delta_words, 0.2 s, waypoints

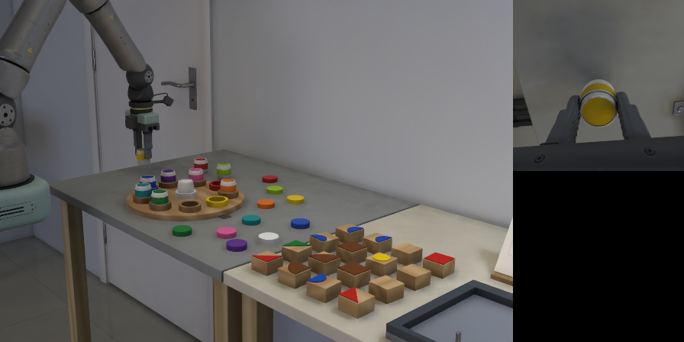R -327 454 1869, 0 100 0, 66 0 -75, 39. Camera 522, 0 26 97, 100 0 0

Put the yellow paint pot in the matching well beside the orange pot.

R right 15 up 33 near 20 tipaway 0 close 10
